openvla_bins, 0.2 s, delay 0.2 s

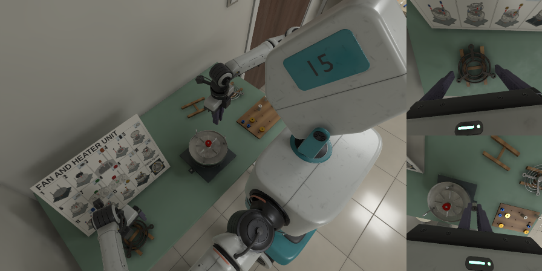R 61 -69 1004, 1 52 85, 63 -66 40, 16. L -271 366 875, 0 52 85, 58 -70 42, 125. Camera 1809, 0 -52 -85

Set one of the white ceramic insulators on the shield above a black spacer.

104 134 117 128 128 128 0 128 128 128 128 128 128 249
